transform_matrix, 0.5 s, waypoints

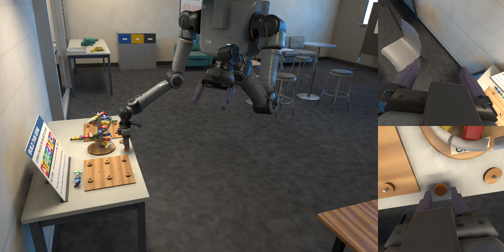R 378 -438 35, 0 0 -100, -49 -87 0, 46. L 572 314 548, 73 18 -65, 24 -97 0, 94. Base. Camera 1301 844 854, -70 -59 -40, -66 75 4
right matrix: 0.870 -0.492 -0.002 0.378 -0.492 -0.870 -0.001 -0.438 -0.001 0.002 -1.000 0.035; gripper: 0.046
left matrix: 0.635 0.242 0.734 0.572 0.157 -0.970 0.184 0.314 0.756 -0.001 -0.654 0.548; gripper: 0.094
base: 0.000 0.000 0.000

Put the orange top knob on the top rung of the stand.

right matrix: 0.870 -0.492 -0.001 0.379 -0.492 -0.870 -0.002 -0.438 0.000 0.002 -1.000 0.009
left matrix: 0.635 0.242 0.734 0.573 0.157 -0.970 0.183 0.314 0.757 -0.001 -0.654 0.548
